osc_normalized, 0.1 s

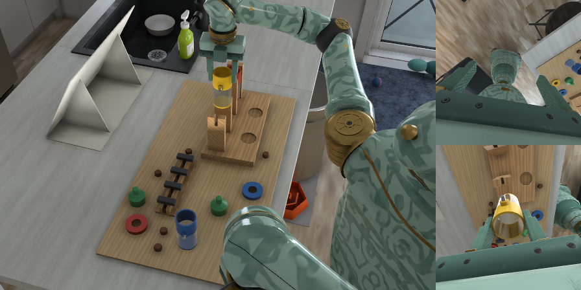R 177 -632 1191, 0 1 -100, -84 55 1, 51. L 435 49 1297, 0 0 -100, 0 -100 0, 110. Base. Camera 599 312 1983, -28 -64 -71, -92 40 0

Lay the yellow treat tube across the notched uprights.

[-0.072, -0.114, 0.016, -0.003, -0.001, -0.016, 0.30, 0.000, 0.000, 0.000, 0.000, 0.000, 0.000, -1.00, 0.000, 0.000, 0.000]
